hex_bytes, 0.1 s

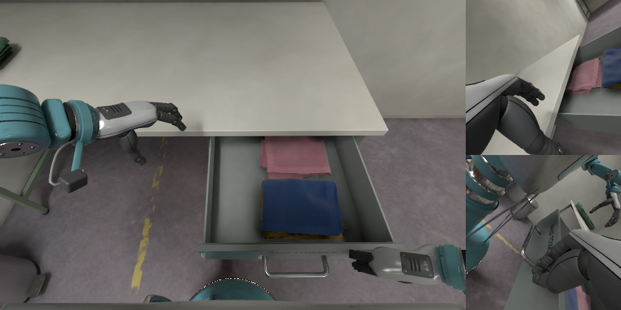R 269 511 58, -14 97 20, -98 -17 12, 0, tips 15 41 124, 22 51 125, 4 48 125. L -148 358 263, 17 97 17, -70 24 -68, 90, tips 15 6 124, 21 -99 125, 4 -99 125. Base. Head 0 57. Camera 1255, 0 84 54, 100 0 0

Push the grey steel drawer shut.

79580D8287FE7EC806FFF80080080080080080080080080080080080080080080010B800800800800800800800800800800800800800800
